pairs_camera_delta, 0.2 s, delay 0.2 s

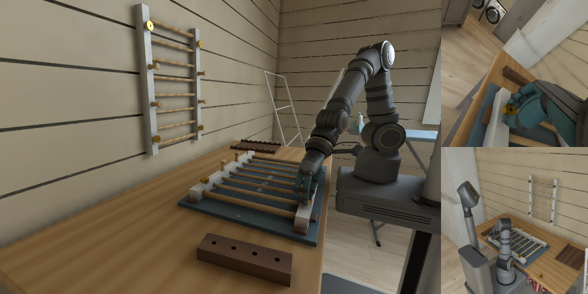R 207 123 523, -9 98 15, -75 3 -66, 18, tips 13 23 104, 20 54 106, 5 54 105. Base. Camera 309, 0 -97 -24

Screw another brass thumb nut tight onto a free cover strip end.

position x=-1 y=-2 z=-1 rotation rx=+0.0 ry=+10.0 rz=+2.8 grip=-15 thumb thumb_x=+4 thumb_y=+18 thumb_z=-5 index index_x=-2 index_y=-12 index_z=-4 middle middle_x=+0 middle_y=-5 middle_z=-2 | base forward=+0 left=+0 turn_left=+0.0
